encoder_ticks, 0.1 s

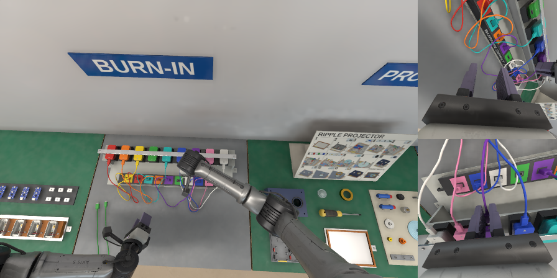R joints 23 1 -62 81 20 -92 62, 371 65 143, 0 -1 -100, 4 100 -1, 11. L joints 12 58 -104 120 -47 -75 -18, 173 263 153, 72 -1 -69, 50 -69 53, 38. Torso joints 619. Base. Head 0 69. Camera 216 0 942, 36 0 -93, 0 -100 0
2306,2056,1348,2968,2274,1005,2754,11,2187,2705,870,3418,1514,1195,1841,38,619,0,0,2048,2047,2830

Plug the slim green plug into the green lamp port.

2313,2051,1355,2954,2281,1006,2751,0,2187,2705,870,3418,1513,1194,1841,38,619,0,0,2048,2047,2830
